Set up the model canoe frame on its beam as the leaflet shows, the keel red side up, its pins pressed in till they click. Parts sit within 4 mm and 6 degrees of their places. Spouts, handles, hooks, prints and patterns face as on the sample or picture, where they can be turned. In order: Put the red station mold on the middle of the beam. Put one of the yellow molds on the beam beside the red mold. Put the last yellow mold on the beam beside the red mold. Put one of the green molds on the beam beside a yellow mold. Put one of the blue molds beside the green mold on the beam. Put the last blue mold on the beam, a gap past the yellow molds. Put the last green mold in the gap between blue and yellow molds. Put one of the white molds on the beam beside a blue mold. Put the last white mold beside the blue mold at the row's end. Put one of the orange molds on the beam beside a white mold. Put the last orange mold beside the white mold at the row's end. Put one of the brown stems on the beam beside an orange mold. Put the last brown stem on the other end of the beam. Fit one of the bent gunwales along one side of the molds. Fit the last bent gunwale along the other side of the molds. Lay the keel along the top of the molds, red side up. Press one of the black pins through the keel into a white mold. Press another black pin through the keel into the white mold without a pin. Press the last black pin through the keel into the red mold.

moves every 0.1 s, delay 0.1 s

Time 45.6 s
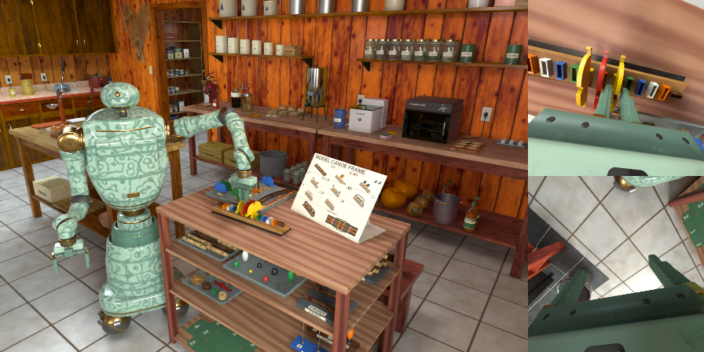C520 R294742614501600500592500538110e279693685 L480675640500600499420500559016e459590703

hold
hold
L500489501
L500479503500499500500
L498473511501494499500
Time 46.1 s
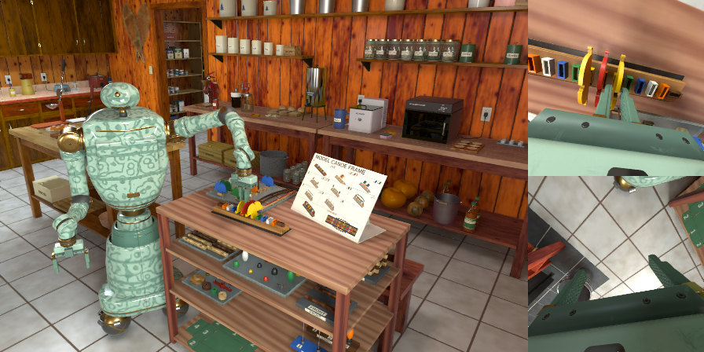C520 R294742614501600500592500538110e279693685 L480671640500600499419500559016e459588705

L497474520503488498500e499483518
L498480524505481497500e499486516
L497488525507475497500
L496493526508473497500
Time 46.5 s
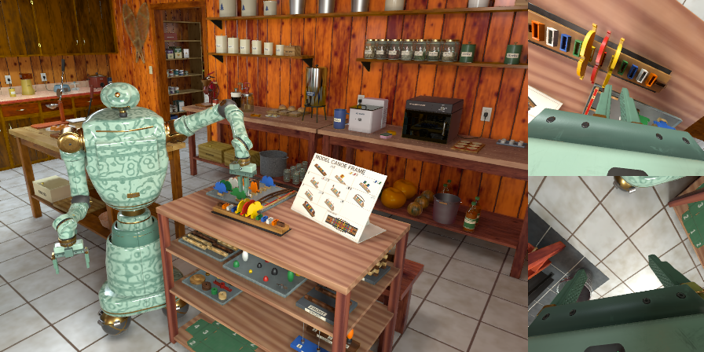C520 R294742614501600500592500538110e279693685 L479662650503600506406500535016e458581711

L496496527509473498500
L496499527509473499500
L496500527508473500500
L495502527508473501500
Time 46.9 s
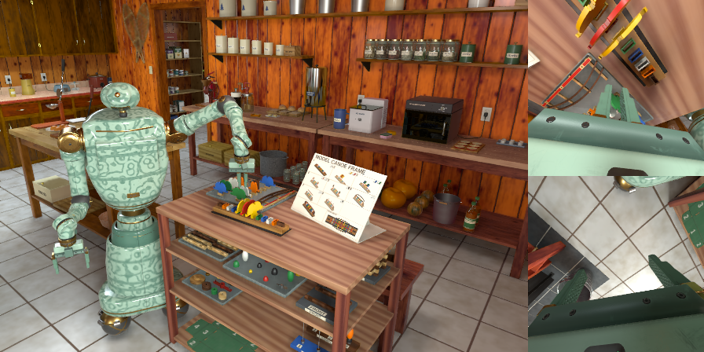C520 R294743614501600500592500538110e279693685 L477661661499598519400500495016e457578714

L495503527508473501500
L494503526509473502500
L493503525508473503500
L494503525507473504500
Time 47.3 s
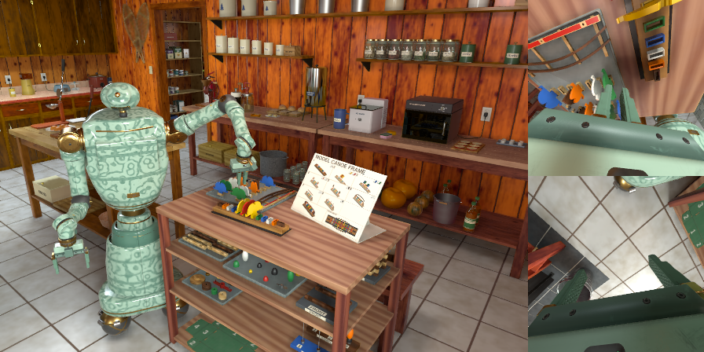C520 R294743614501600500592499538110e279693685 L475663673487595527411501455016e458578718

L494503525507473505500
L493505525506475505500e507509520
L493508525505479504500
L496509520503488502500
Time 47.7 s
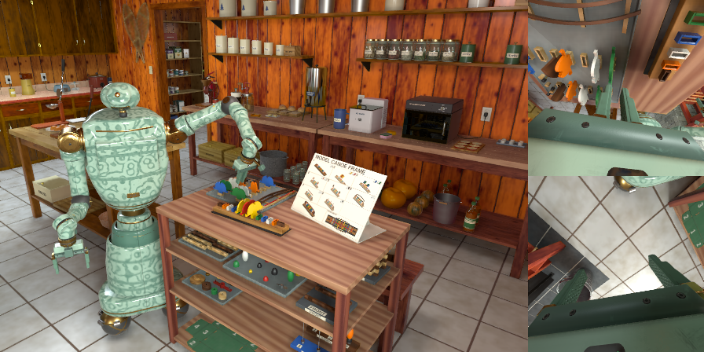C520 R294742614501600500592500538110e279693685 L472666684470591527434500425016e461582727

L497508513501496501500
L498507506
L500505502500500500500
L500503501
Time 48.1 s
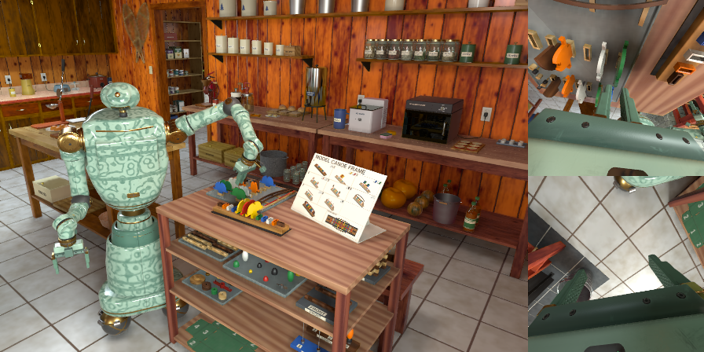C520 R294742614501600500592500538110e279693685 L472669687468591527437500422016e462584730

L500502500
hold
hold
hold
L500507500
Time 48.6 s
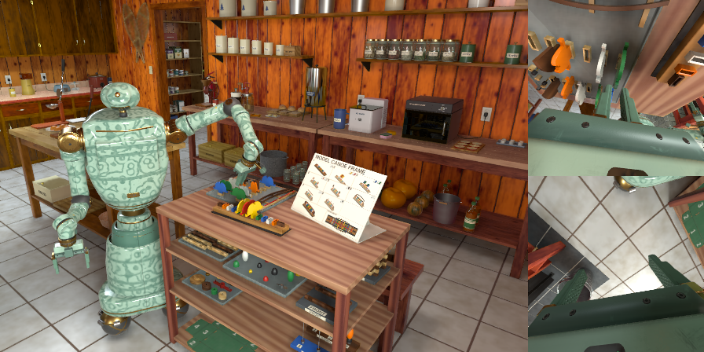C520 R294742614501600500592500538110e279693685 L472669687468591527437500422016e462584729

L499514500
L500518500
L500518500500501500500
L500516500
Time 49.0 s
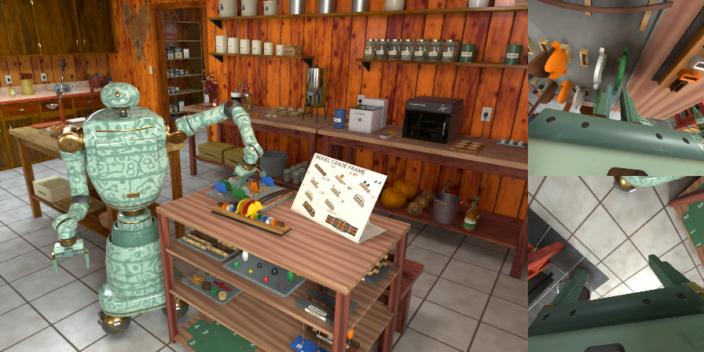C520 R294742614501600500592500538110e279693685 L472675687468591527437500422016e463587728

L500511500500500500500
L500506500
L499503501
hold
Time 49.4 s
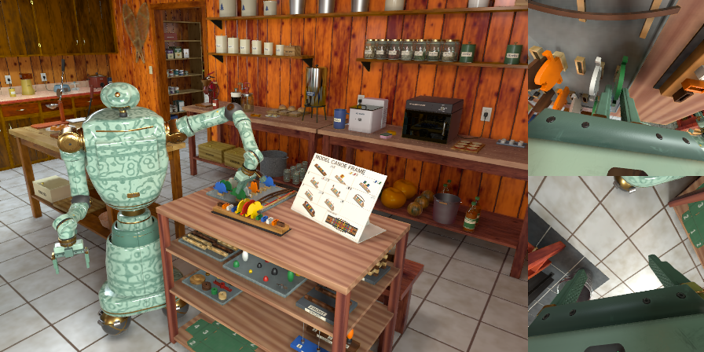C520 R294742614501600500592500538110e279693685 L472680687468591527437501423016e464589726

hold
L500499500
L500499500500500500484
hold
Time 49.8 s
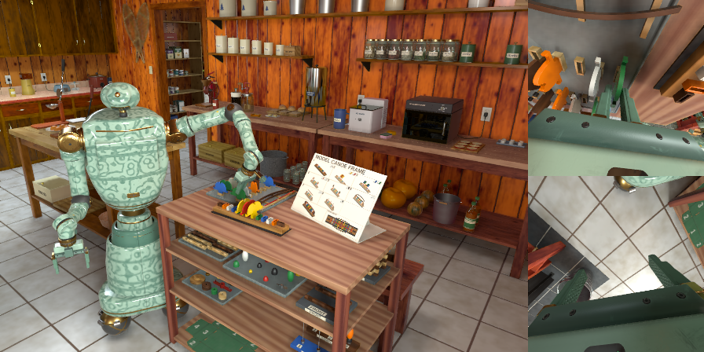C520 R294742614501600500592500538110e279693685 L472680687468591527437501423006e464589726

hold
hold
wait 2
L500490500
L500481499500499500500
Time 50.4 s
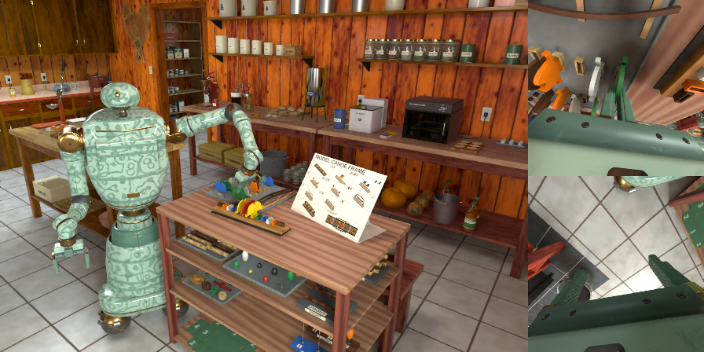C520 R294742614501600500592500538110e279693685 L472679687468591527437501423006e464589726

L499479491500495500500
L500483481500489500500
L500487477500481500500
L500491478500475500500
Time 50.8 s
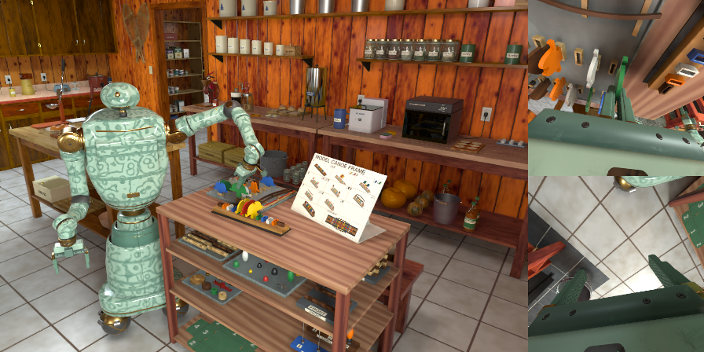C520 R294742614501600500592500538110e279693685 L472672681465591523446501416006e463586725

L499493479500472500500
L500494478500471500500
L500495477499471500500
L501495478499471500500
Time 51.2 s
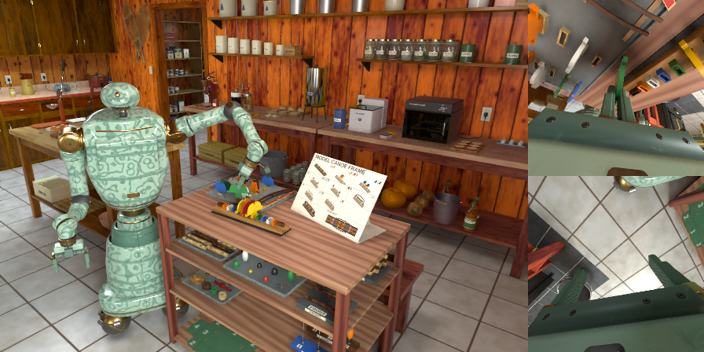C520 R294742614501600500592500538110e279693685 L472669672458591507486501401006e463587725

L501494478500472500500
L501494478500472500500e501502506
L501494477500471500500e501502507
L502494478500471500500
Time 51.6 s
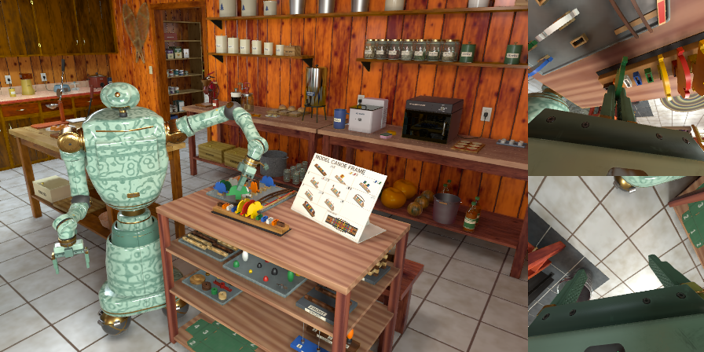C520 R294743614501600500592500538110e279693685 L472667662459591488529500404006e464588727

L503495478499471500500
L503496478499472499500
L502498477500472500500
L503499476500474500500
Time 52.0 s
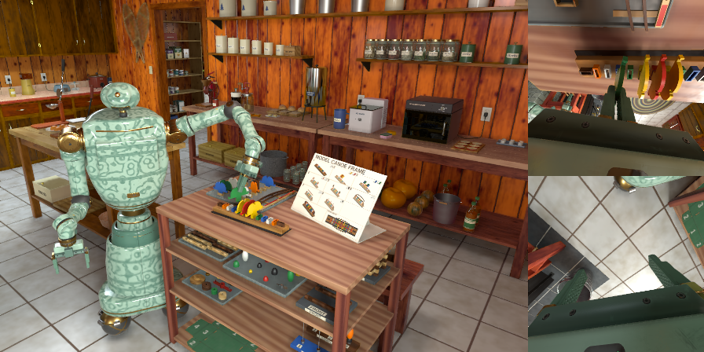C520 R294742614501600500592500538110e279693685 L474665650470590470570500429006e463586727

L502503480500484500500
L501506487500493500500
L501507494
L500505499
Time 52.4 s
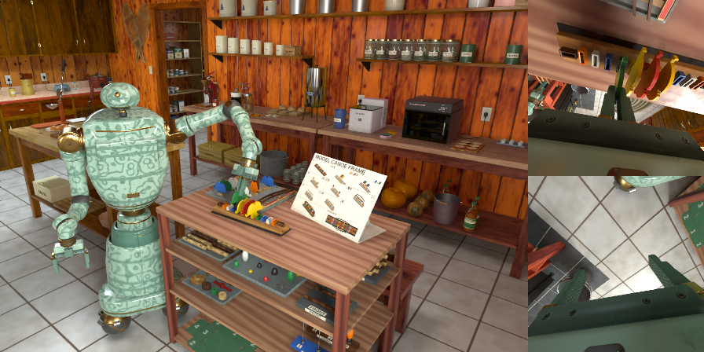C520 R294742614501600500592500538110e279693685 L474667644475591466580500440006e462586723

L500503500
hold
hold
hold
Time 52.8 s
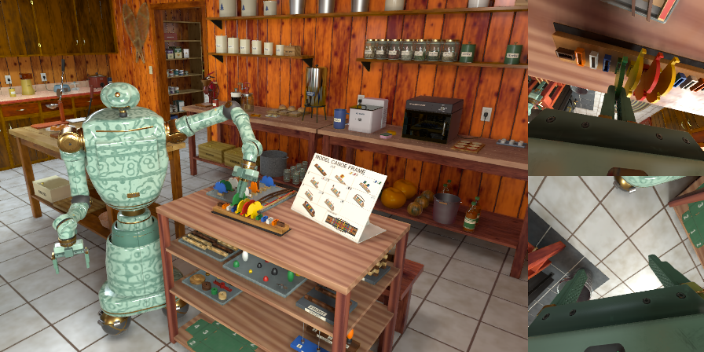C520 R294742614501600500592500538110e279693685 L475668644475590466580500440006e463586722

L499500501
L500502502
L501504502499500499500
L501505502
L500504501
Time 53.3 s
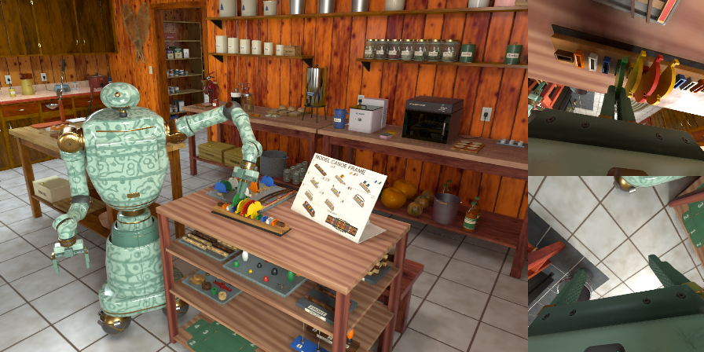C520 R294742614501600500592500538110e279693685 L475670644475590465580499440006e463587723

L499505500
L499505500
L500505500
L500505501
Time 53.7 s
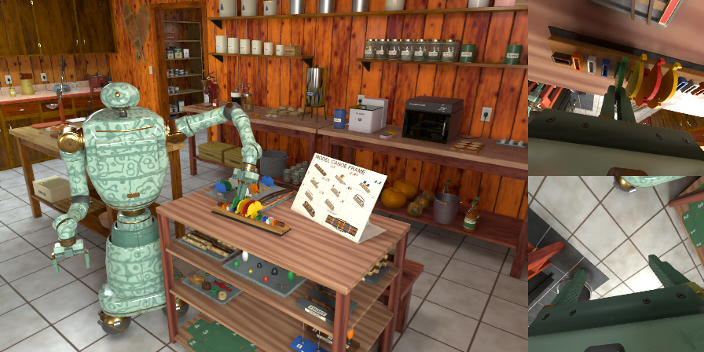C520 R294742614501600500592500538110e279693685 L475672644475590465580499440006e463588722

L500505501
L500505501
L500505501
L500504501500500500510
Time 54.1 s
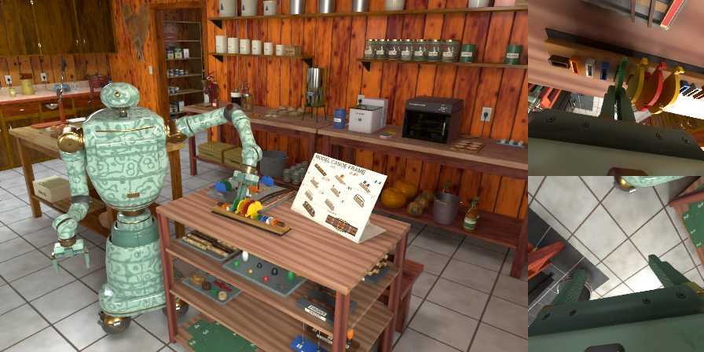C520 R294742614501600500592500538110e279693685 L475675644475590465580499440006e464590722

hold
hold
hold
hold
